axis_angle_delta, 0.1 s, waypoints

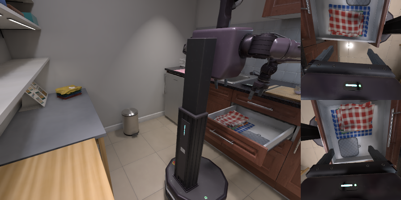R 374 -117 959, 4 19 -98, 100 -2 4, 110. L 379 168 959, 4 -19 -98, -100 1 -4, 110. Base. Camera -758 -618 1356, 43 81 -39, 88 -48 -2

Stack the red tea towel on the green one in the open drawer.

right position: -0.7 -1.1 1.4; rotation: -0.50 0.83 0.26 0.3
left position: -0.6 0.8 1.4; rotation: 0.25 0.97 -0.05 0.4
base: 0.0 0.0 0.0
